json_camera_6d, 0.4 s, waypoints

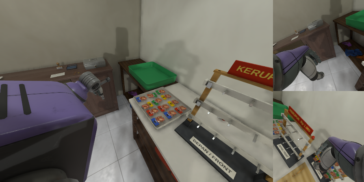R 483 134 -8, 3 76 65, 57 -55 61, 30, tips 15 24 124, 21 69 125, 3 69 125, -12 70 121. L -239 34 630, 14 71 69, 59 50 -64, 33, tips 15 -23 124, 24 -71 125, 6 -71 125, -10 -40 66. Base. Head 42 38. Camera 1278, 0 -79 -62
{"right": {"position": [0.483, 0.134, -0.008], "rotation": [-0.819, -0.354, 0.452, 0.573, -0.550, 0.608], "gripper": 0.030, "thumb": [0.015, 0.024, 0.124], "index": [0.021, 0.069, 0.125], "middle": [0.003, 0.069, 0.125], "ring": [-0.012, 0.070, 0.121]}, "left": {"position": [-0.239, 0.034, 0.630], "rotation": [0.798, -0.491, 0.349, 0.586, 0.499, -0.638], "gripper": 0.033, "thumb": [0.015, -0.023, 0.124], "index": [0.024, -0.071, 0.125], "middle": [0.006, -0.071, 0.125], "ring": [-0.010, -0.040, 0.066]}, "base": [0.000, 0.000, 0.000], "head": [0.732, 0.664]}

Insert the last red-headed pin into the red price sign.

{"right": {"position": [0.483, 0.134, -0.008], "rotation": [-0.819, -0.354, 0.452, 0.573, -0.550, 0.608], "gripper": 0.030, "thumb": [0.015, 0.024, 0.124], "index": [0.021, 0.070, 0.126], "middle": [0.003, 0.070, 0.125], "ring": [-0.013, 0.070, 0.122]}, "left": {"position": [-0.239, 0.034, 0.630], "rotation": [0.798, -0.491, 0.349, 0.586, 0.499, -0.638], "gripper": 0.033, "thumb": [0.015, -0.024, 0.124], "index": [0.024, -0.070, 0.125], "middle": [0.006, -0.071, 0.125], "ring": [-0.010, -0.040, 0.067]}, "base": [0.000, 0.005, -0.017], "head": [0.732, 0.664]}
